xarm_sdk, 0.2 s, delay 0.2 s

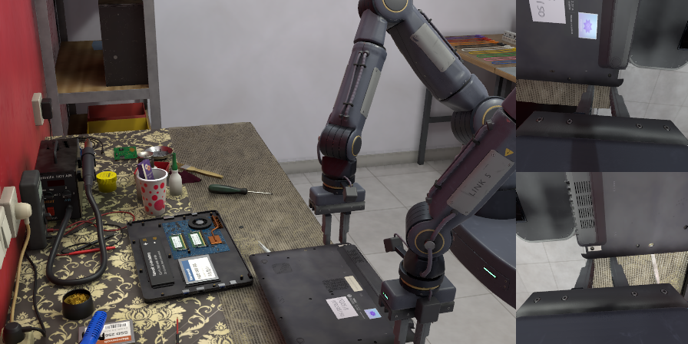R 406 -175 64, 1 4 -100, 100 0 1, 26. L 405 180 64, 1 -4 -100, -100 0 -1, 26. Base. Camera 858 922 747, -22 -89 -41, -97 24 1
right.set_servo_cartesian([405.5, -175.2, 64.4, 179.6, -2.3, 90.3])
right.set_gripper_position(203)
left.set_servo_cartesian([405.0, 180.3, 64.1, -179.6, -2.1, -89.8])
left.set_gripper_position(200)
base.move(0.0, 0.0, 0.0)

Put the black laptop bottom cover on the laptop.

right.set_servo_cartesian([405.6, -170.0, 65.1, 179.4, -3.1, 90.6])
left.set_servo_cartesian([405.7, 176.2, 64.8, -179.3, -2.9, -89.8])
base.move(4.3, -4.9, 0.1)
